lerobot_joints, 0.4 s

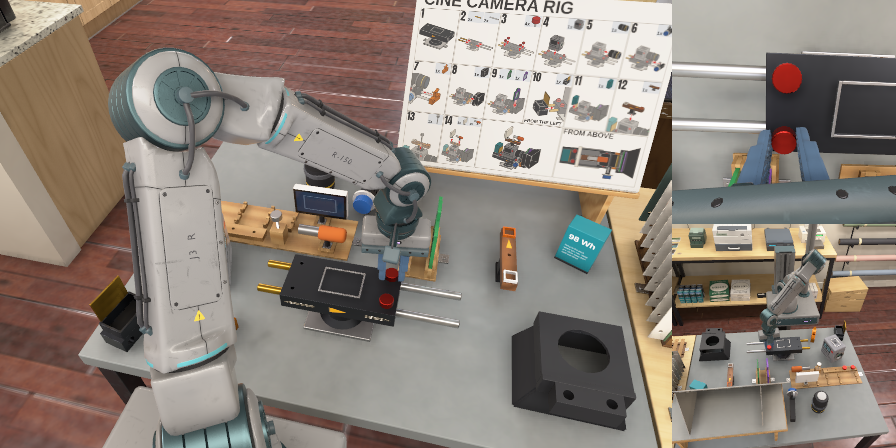R joints -30 35 -64 120 42 52 113, 451 -151 110, 0 0 -100, -13 99 0, 23. Torso joints 579. Base. Camera -112 -196 795, 68 18 -71, 23 -97 -2
{"j1.pos": -29.6, "j2.pos": 35.5, "j3.pos": -64.4, "j4.pos": 119.8, "j5.pos": 42.1, "j6.pos": 51.7, "j7.pos": 113.4, "grip.pos": 21, "t1.pos": 579.4, "forward.pos": 0.0, "left.pos": 0.0, "turn_left.pos": 0.0}

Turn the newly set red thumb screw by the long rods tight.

{"j1.pos": -29.5, "j2.pos": 35.5, "j3.pos": -64.3, "j4.pos": 119.9, "j5.pos": 42.2, "j6.pos": 51.6, "j7.pos": 113.4, "grip.pos": 35, "t1.pos": 579.3, "forward.pos": 0.0, "left.pos": 0.0, "turn_left.pos": 0.0}
